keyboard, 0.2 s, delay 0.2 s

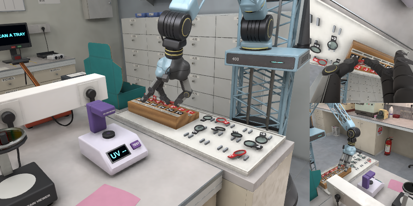R 48 314 860, -4 97 22, -92 -13 38, 13, tips 0 -20 175, 30 104 173, 0 16 177, -30 98 176. Camera 430, -2 35 94, 100 5 0

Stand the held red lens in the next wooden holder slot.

> r3 w22 k8 e3 j7 x13
